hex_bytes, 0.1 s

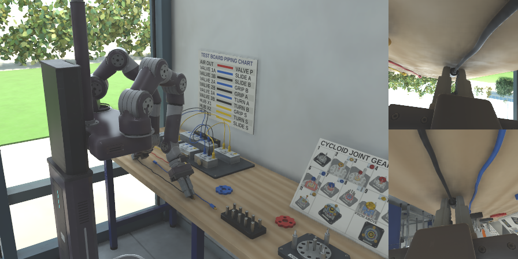R -14 758 1438, 40 74 -54, 81 -1 59, 12. L -301 758 1843, -47 64 61, -79 -1 -61, 12. Base. Camera 1517, 0 31 95, 100 -1 0

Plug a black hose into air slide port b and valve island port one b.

800800800800800800FF1800800800800800800FF9800800800
